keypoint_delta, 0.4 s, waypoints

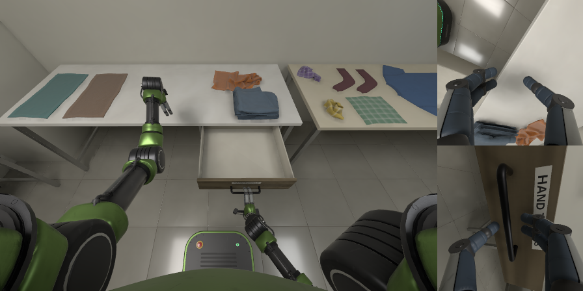R 155 859 279, -2 26 96, 0 -96 26, 36, tips 0 -27 145, 12 26 146, -12 26 147. L -302 622 693, 9 99 11, -44 -6 90, 44, tips 0 31 146, 12 -30 147, -12 -30 147. Base. Head 0 55. Camera 1553, 0 82 57, 100 0 0

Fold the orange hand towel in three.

R501426488499541474499533498t500497500i500503500m500503500 L500499500t500500500i500500500m500501500 E499500
